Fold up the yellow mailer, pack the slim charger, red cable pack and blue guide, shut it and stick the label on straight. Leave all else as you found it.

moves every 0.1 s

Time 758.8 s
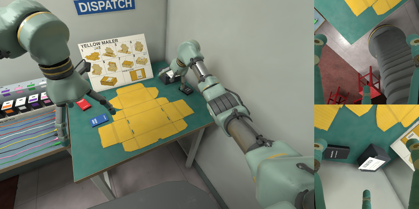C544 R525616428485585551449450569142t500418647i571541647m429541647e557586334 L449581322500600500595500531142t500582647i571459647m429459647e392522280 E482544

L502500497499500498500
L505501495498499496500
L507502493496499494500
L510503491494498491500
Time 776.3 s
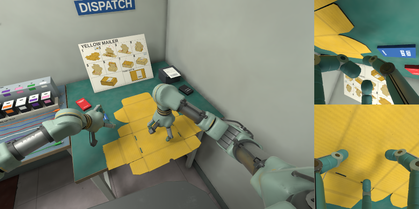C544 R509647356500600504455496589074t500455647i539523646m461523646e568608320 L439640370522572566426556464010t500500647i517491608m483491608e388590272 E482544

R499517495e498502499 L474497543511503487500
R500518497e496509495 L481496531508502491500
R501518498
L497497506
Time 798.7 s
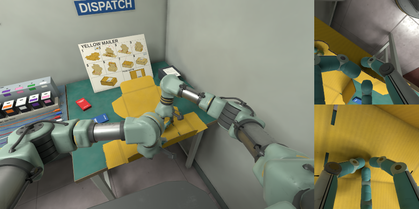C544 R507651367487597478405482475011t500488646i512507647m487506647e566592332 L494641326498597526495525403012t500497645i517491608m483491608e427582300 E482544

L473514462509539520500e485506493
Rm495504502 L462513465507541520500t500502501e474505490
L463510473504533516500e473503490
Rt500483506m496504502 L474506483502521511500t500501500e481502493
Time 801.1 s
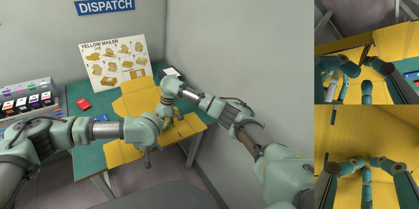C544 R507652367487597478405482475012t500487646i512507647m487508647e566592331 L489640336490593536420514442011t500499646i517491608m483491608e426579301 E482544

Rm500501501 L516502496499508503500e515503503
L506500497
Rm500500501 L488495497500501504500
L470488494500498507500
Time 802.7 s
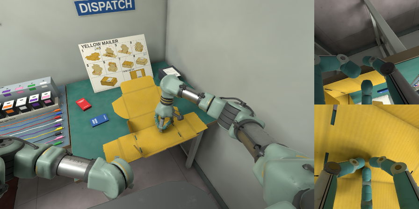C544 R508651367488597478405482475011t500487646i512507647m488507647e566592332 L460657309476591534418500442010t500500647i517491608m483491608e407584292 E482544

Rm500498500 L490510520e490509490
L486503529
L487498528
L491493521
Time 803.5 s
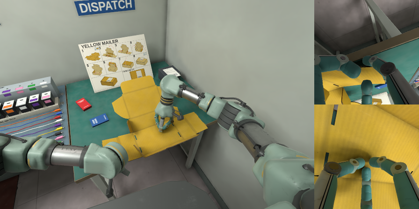C544 R508651367488597478405482475011t500488646i512507647m488506647e566592332 L457649319476591534418501442010t500500647i517491608m483491608e403580291 E482544

L520440511
L528440514
L537445517
L545452520e545459525
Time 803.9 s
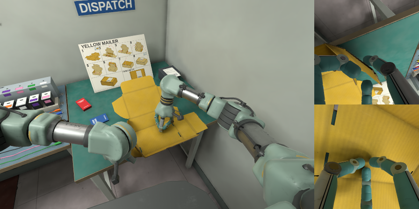C544 R508652367488597478405482475011t500488646i512507647m488506646e566592331 L465631323476591535418501442010t500501647i517491608m483491608e410564298 E482544

L552461523e552469523
Rm499501500 L558470526e555481520
L561483528t500498499e559493517
L560493527e558503513
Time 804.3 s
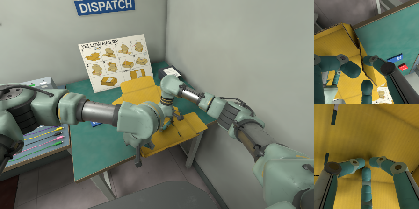C544 R508652367488597478405482475011t500488645i512507647m487507646e566592331 L482623332476591534418500442010t500501647i517491608m483491608e426556305 E482544

Rm500500501 L545500520
Rm501500500 L523501509
Rt500484506 L489498494t500497499
L461497482
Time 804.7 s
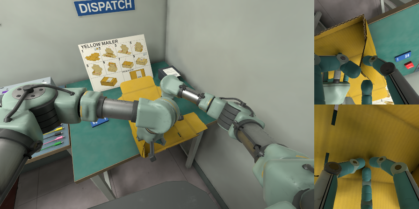C544 R507652367487597478405482475011t500488645i512507647m488507646e566592331 L489623334476591534418500442010t500500647i517491608m483491608e436557307 E482544

L442504475e442501487
L435513472t500499499e437510482
L438519470e440516479
L444517468e445516477
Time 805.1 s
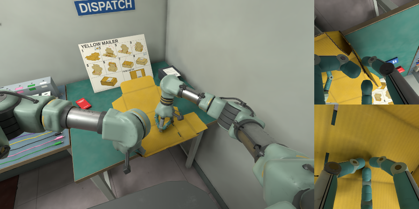C544 R508652367488597478405482475011t500488645i512507647m488507646e566592331 L470627326476591535418501442011t500498646i517491608m483491608e418558302 E482544

L452508466t500501501
Rt500483507 L460499466t500502501
L469492470
L477488477
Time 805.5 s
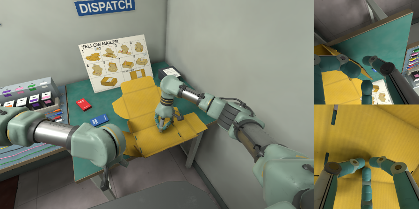C544 R508652367488597478405482475011t500488646i512507647m488507646e566592331 L458627316477591535418501442010t500500647i517491608m483491608e404559296 E482544

Rt500483506 L486490485
hold
hold
hold
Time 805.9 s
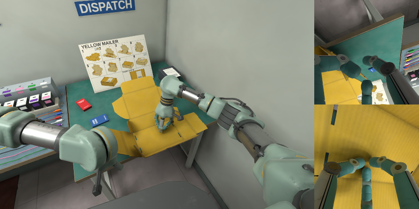C544 R508652367488597478405482475011t500488645i512507647m488507646e566592331 L455625313476591535418501442010t500500647i517491608m483491608e401556294 E482544

hold
R501501496 L504489509498503496500
R502491496500500500500 L508479517495506491500
R506480497503499502500 L511471525493509487500
R515470499508498503500t500487505 L512467526493511485500e479504485
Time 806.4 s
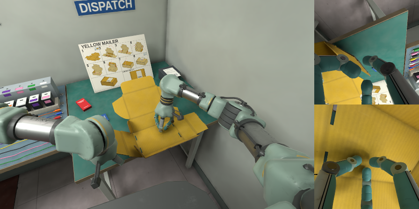C544 R508650365488597478405482475018t500477650i512507647m488507646e568591331 L457621316484594532416504446010t500500647i517491608m483491608e398555291 E482544

R534462504514496507500t500499501 L513466526493511485500e484507488
R552458509519494509500t500511497 L513465526493511484500
R560462519522492510500t500513495 L513465527493511484500
R558469528524492510500 L512468526493510485500
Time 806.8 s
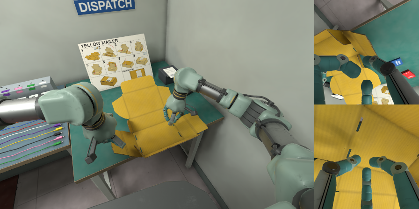C544 R521638369480598495408480466015t500482649i512507647m488507646e586587327 L461610325503597524412514455010t500500647i517491608m483491608e393555288 E482544

R549477535525491510500e544505474 L508477519495508489500
R543482540525491511500e534509475
R538486544525491511500t500501500e526512477 L501494503
R536489546525492510500e519512480
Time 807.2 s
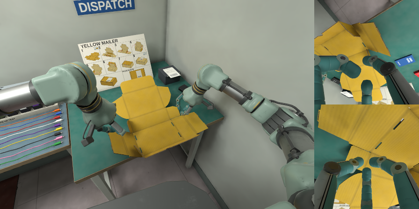C544 R534632381468593517415480452012t500485647i512507647m488507646e599589319 L464605329514597519410521461010t500500647i517491608m483491608e393556288 E482544

R530492541522493508500
R522495534518494507500
R513497522512496504500
hold
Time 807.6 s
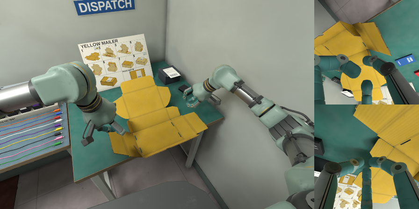C544 R542630394459585533420483443012t500486647i512507647m488507646e602592315 L464605330514597519410521461010t500500647i517491608m483491608e392556288 E482544

hold
hold
hold
hold
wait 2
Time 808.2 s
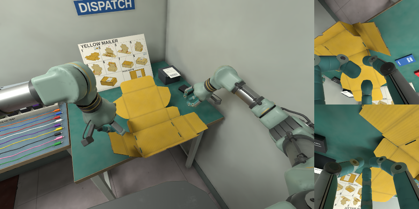C544 R543630395458584535420484442012t500486647i512507647m488507646e603592314 L464605329514597519410521461010t500500647i517491608m483491608e393556288 E482544

hold
R499498498 L499499498
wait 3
R499498499 Lm500500501
Lt500512504i503498511m497498511
Lt500538508i517490531m483490531
Lt500560505i540477537m460477537
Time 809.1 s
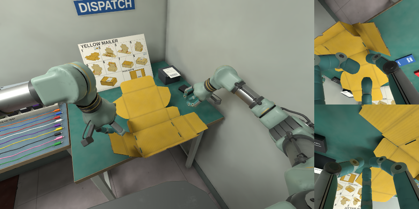C544 R543630395458584535420484442012t500486647i512507647m488507646e603592314 L464605329514597519410521461025t500514651i521488622m479488622e392556288 E482544

Lt500563497i548472525m452472525
Lt500542494i534480509m466480509
Lt500524493i516490500
Li508495499m492495499
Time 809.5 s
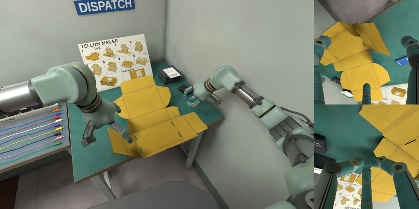C544 R543630395458584535420484442012t500486647i512507647m488507646e603592314 L464605329514597519410521461138t500577649i567462648m433462647e392556288 E482544

hold
Lt500502499
Rt500505500i500501502m499500502
Rt500522497i500502504m497501506
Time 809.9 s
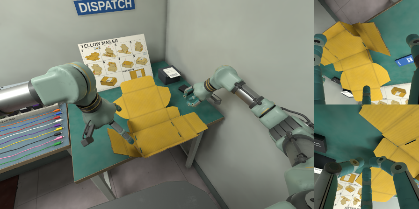C544 R543630395458584535420484442012t500487647i512507647m488507647e603592314 L464605329514597519410521461142t500582646i572459647m428459647e392556288 E482544

Rt500538489i500504507m499500507
Rt500539485i502505507m494503507
Rt500527486i498502503m500499503
Rt500515489i495499500m502498501
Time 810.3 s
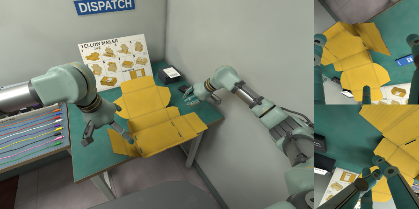C544 R543630395458584535420484442030t500529634i515513655m482510655e603592314 L464605329514597519410521461142t500582646i572459647m428459647e392556288 E482544

Rt500503497i498499500
Rt500497502i499498497m505498496
Rt500481513i498496486m505498485
Rt500474514i500496468m501500467
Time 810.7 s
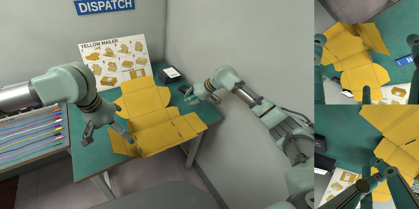C544 R543630395458584535420484442018t500527635i509509651m490505650e603592314 L464605329514597519410521461142t500582646i572459647m428459647e392556288 E482544

Rt500472513i507500460m496503460
Rt500484507i508504468m492505471
Rt500488506m497505481
Rt500493503i503503497
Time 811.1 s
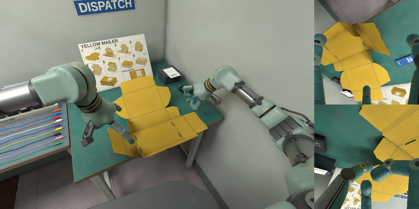C544 R543630395458584535420484442010t500505646i515509610m486508611e603592314 L464605329514597519410521461142t500582646i572459647m428459647e392556288 E482544

Ri502501498m498502497
R499499498t500496501 L502499500t500495500i496503500m504502500
R499502499 L515499510500500499500t500487500i489506500m511506500
R499507499 L532500520t500488500
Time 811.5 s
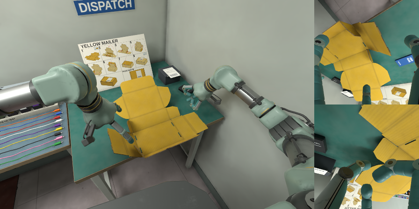C544 R543630395458584535420484442010t500500647i517510609m484510608e603592314 L465605330514597519410521461137t500576647i566462648m434461647e393556288 E482544

R500510500 L545502529501500498500t500490500i492505499m509505499
R500512501 L551504532501500498500t500494500i492505499m509505499
R499511501 L549505531501500498500t500495500i491505500m510506500e548514525
R497511501 L546506529501500498500t500495500i490506500m510506500e548515522
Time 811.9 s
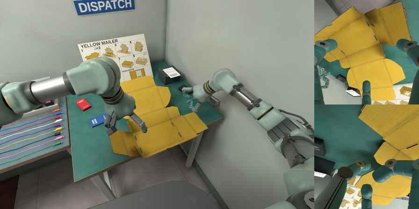C544 R542634396458584535420484442010t500500646i517510608m484510608e601594314 L479606340516597520411523461111t500565647i555468647m446469646e407557297 E482544

R496510501 L541508526501500497500t500494500i490506500m511506500e544516518
R496510501 L538509523t500493500i490506500m510506500
R497510502 L532511520501501497500t500492500i490506500m510506500
R496510502 L527511516t500492500i496502500m504503500
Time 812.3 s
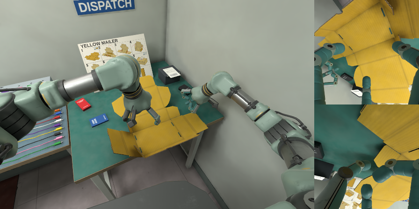C544 R542638396458584535420484442010t500500646i517510608m484510608e600596314 L492609348518596520411525461087t500557647i543475647m458476647e420561302 E482544

R496510502 L520512512501501498500t500492500i496502500m504502500
R495509502 L514514507501500498500t500492500i497502500m502501500
R495509503500501500500 L507517504501500498500t500501500i498501500
R494508503 L503521501t500494499i488507498m511507498
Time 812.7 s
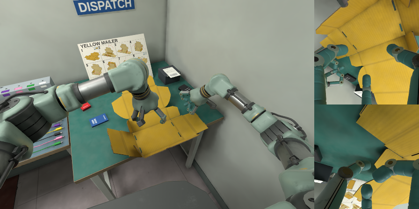C544 R540641397458584535420484442010t500500646i517510608m484510608e597598314 L497614352520596520411527462076t500549647i539477647m461478647e425565303 E482544

R494508504 L501528499t500497500i499501500m501500500
R494508504 L500533498t500492499i492504499m507504499
R494507504 L500539498t500498500i505497501m495497501
R494508504 L499542498
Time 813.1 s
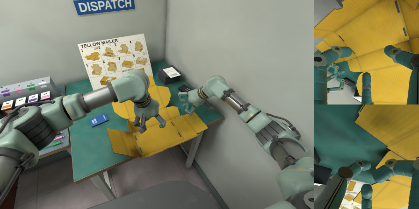C544 R539644399458584535420484442010t500500646i517510608m484510608e595599315 L498624352521596520412528462064t500543646i533481646m467481646e426572302 E482544

R493507504 L499544499
R493507504 L499543498i502499500
R493506504 L499540498
R493506503 L499536498
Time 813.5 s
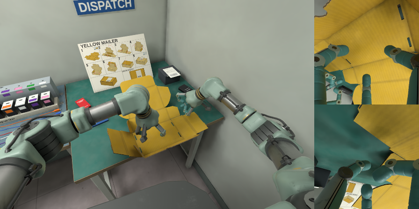C544 R537647401458584535420484442010t500500646i517510608m484510608e592600316 L497638352521596520412527462071t500544646i538478647m462478647e427582299 E482544

R492506502 L500530498
R488506500 L500525499
R481506495 L500521498
R474505489 L499518499
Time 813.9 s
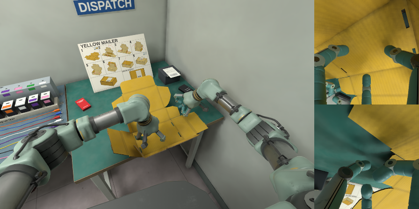C544 R533650402458584535420484442010t500500646i517510608m484510608e589601317 L498647352521596520412528462072t500544646i538478647m462478647e429588298 E482544

R474500483501502498500 L499514498
R480493478502503495500 L499510499
R491483473503505491500
R500475470504506489500
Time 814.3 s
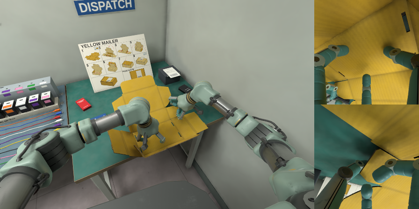C544 R527649396463585537418489444010t500499647i517510608m484510608e589603316 L497649352520596520411527462070t500541645i538478647m462478647e430589298 E482544

R502474470503505491500 Lt500504502
R499478473
R494482477 Lt500505503
R488486481t500502499
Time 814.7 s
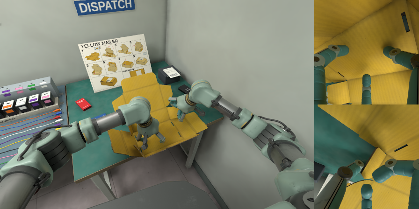C544 R527642388471586541415497448010t500499647i517510608m484510608e594601315 L497649353519596520411526462070t500541646i538478647m462478647e430589298 E482544

R483489484 Lt500506503
R480492487e489505503 Lt500506502
R476495490t500503499
R473498493 Lt500507502
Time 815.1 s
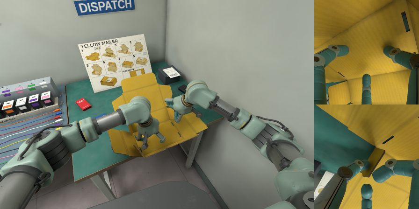C544 R522640384471586541415497448010t500499647i517510608m484510608e592602316 L497649353519596520411525462070t500542646i538478647m462478647e430589299 E482544

R471501497
R472504500
R477506501 Lt500507502
R484506501t500502498
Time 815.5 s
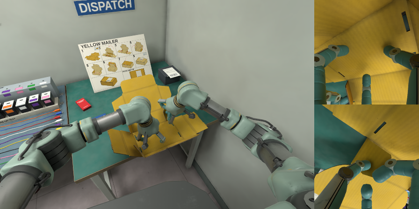C544 R514641383471587541415497448010t500500647i517510608m484510608e586604318 L497649353519596520411525462071t500542647i538478647m462478647e430589299 E482544

Lt500508502
Lt500508501
hold
Rt500501500 Lt500509501
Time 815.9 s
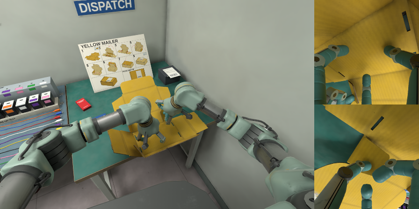C544 R512642384471586541415496448011t500501645i517510608m484510608e584605318 L498649353519596520411525462071t500543646i538478647m462478647e431589299 E482544

hold
Rt500500501
Rt500499501
hold
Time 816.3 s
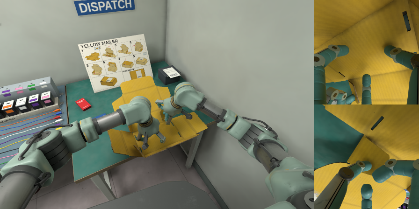C544 R512642383471586541415496448011t500501646i517510608m484510608e584605318 L498649353519596520411526462071t500543646i538478647m462478647e431589299 E482544

hold
Rt500499500 Lt500509502
hold
R500500501t500499500
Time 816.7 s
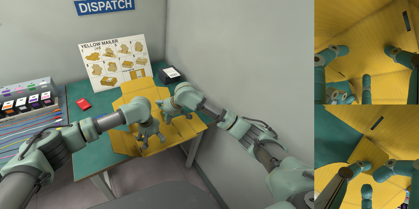C544 R512642383471586541415496448010t500501646i517510608m484510608e584605318 L498649353519596520411526462071t500543646i538478647m462478647e431589299 E482544

Rt500499501
hold
Rt500499501
hold
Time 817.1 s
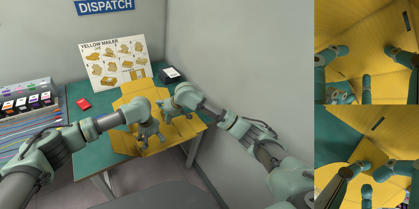C544 R512642384471586541415496448010t500500647i517510608m484510608e584605318 L498649353519596520411526462071t500543646i538478647m462478647e431589299 E482544

Lt500510502
hold
Re494506498
Rt500499500e488515493
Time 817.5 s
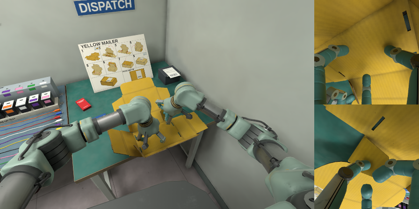C544 R512642384471586541415496448010t500500647i517510608m484510608e583605318 L498649353519596520411526462072t500544647i538478647m462478647e430589299 E482544

Re480524488
Rt500500499e475528486
Re471529485 Lt500509501
Re468529484
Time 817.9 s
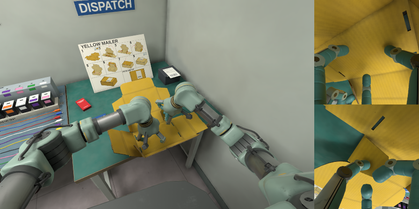C544 R512642384471586541415496447010t500499647i517510608m484510608e577613314 L498649353519596520411526462072t500544646i538478647m462478647e431589299 E482544

Rt500501500e465527484
R499499499t500501500e463525484
R499500499500501500500e468519487 Lt500508502
Rt500501500e479512492
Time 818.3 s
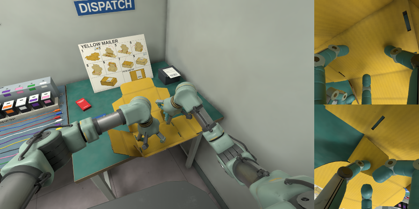C544 R512642384471586541415496448010t500499647i517510608m484510608e567621309 L498649353519596520411526462072t500544646i538478647m462478647e431589298 E482544

hold
Rt500501500
hold
hold
R525488502497505501500
